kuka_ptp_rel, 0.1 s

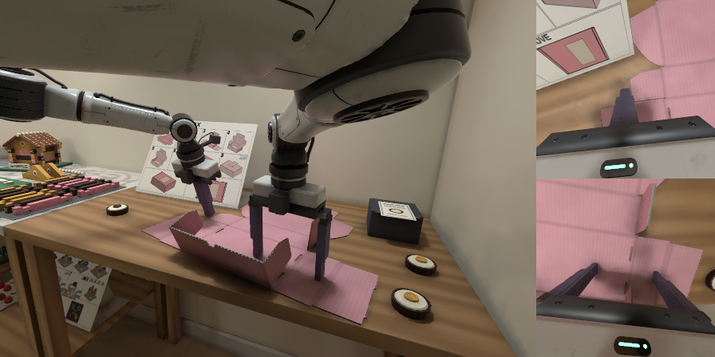R joints 93 21 -110 62 98 -71 39, 605 -168 16, 9 0 -100, 1 -100 0, 128. L joints 87 10 -104 42 87 -62 36, 703 143 17, 33 1 -94, 2 -100 0, 0. Torso joints 371. Base. Camera 181 -379 301, 83 51 -24, 53 -84 4

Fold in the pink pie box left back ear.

R: PTP_REL {A1 -0.17, A2 -0.06, A3 -0.04, A4 -0.12, A5 -0.06, A6 0.14, A7 -0.03}
R: GRIP(128.0)
L: PTP_REL {A1 0.03, A2 -0.29, A3 -0.48, A4 0.64, A5 -0.45, A6 0.46, A7 1.17}
L: GRIP(0.1)
SET_torso({t1 1.6})
